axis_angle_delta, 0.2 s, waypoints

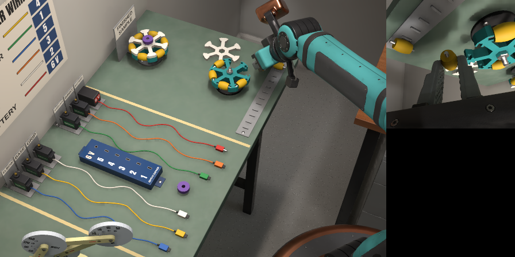R 526 -209 73, 54 -18 -82, 31 95 0, 20. Camera -41 738 1164, 41 -47 -78, -78 -63 -2

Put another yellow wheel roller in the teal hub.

position: 1.4 1.6 0.7; rotation: 0.00 -0.04 -1.00 16.0; gripper: 0.0
